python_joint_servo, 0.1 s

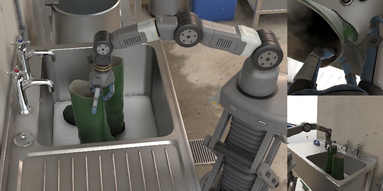R joints 50 64 43 0 68 -164, 379 -419 92, 6 -6 -100, -41 91 -8, 1, tips 0 -3 121, 83 0 119, 0 11 122, -83 0 119. Torso joints 304. Camera 1291 481 1207, -59 -46 -66, -62 79 0
arm.servo_j([0.865, 1.123, 0.743, 0.004, 1.188, -2.862])
arm.gripper.move(0.001)
arm.move_thumb(0.000, -0.003, 0.121)
arm.move_index(0.083, 0.000, 0.119)
arm.move_middle(0.000, 0.011, 0.122)
arm.move_ring(-0.083, 0.000, 0.119)
torso.move(0.304)

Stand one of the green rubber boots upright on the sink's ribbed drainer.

arm.servo_j([0.864, 1.114, 0.748, 0.003, 1.190, -2.861])
arm.gripper.move(0.000)
arm.move_thumb(0.000, 0.023, 0.097)
arm.move_index(0.078, 0.000, 0.120)
arm.move_middle(0.000, -0.027, 0.083)
arm.move_ring(-0.078, 0.000, 0.120)
torso.move(0.329)
